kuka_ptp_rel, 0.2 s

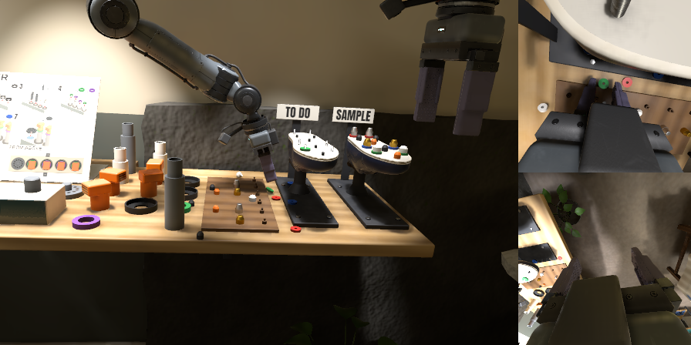R joints 20 -6 -16 82 0 -103 17, 525 -101 285, 0 0 -100, 0 -100 0, 94. L joints -11 9 21 74 -25 -44 3, 369 416 50, 34 0 -94, 0 -100 0, 32. Torso joints 710. Base. Camera 239 -600 345, 10 96 -27, 99 -8 6

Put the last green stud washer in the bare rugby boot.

L: PTP_REL {A1 1.19, A2 0.38, A3 -0.53, A4 -2.95, A5 0.75, A6 1.74, A7 -0.68}
